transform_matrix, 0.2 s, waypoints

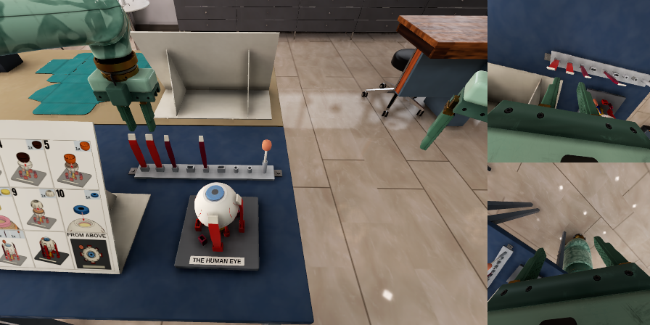R 455 -352 220, 1 -1 -100, -56 -83 0, 93. L 581 243 168, -1 1 -100, 1 -100 -1, 33. Base. Camera 180 2 490, 67 2 -74, 3 -100 0
right matrix: 0.826 -0.563 0.010 0.455 -0.563 -0.826 -0.006 -0.352 0.011 0.000 -1.000 0.220; gripper: 0.093
left matrix: 1.000 0.014 -0.014 0.581 0.014 -1.000 0.014 0.243 -0.014 -0.014 -1.000 0.168; gripper: 0.033
base: 0.000 0.000 0.000

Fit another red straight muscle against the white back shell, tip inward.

right matrix: 0.826 -0.563 0.010 0.455 -0.563 -0.826 -0.006 -0.353 0.011 -0.001 -1.000 0.220
left matrix: 1.000 0.014 -0.010 0.581 0.014 -1.000 0.009 0.242 -0.010 -0.010 -1.000 0.154
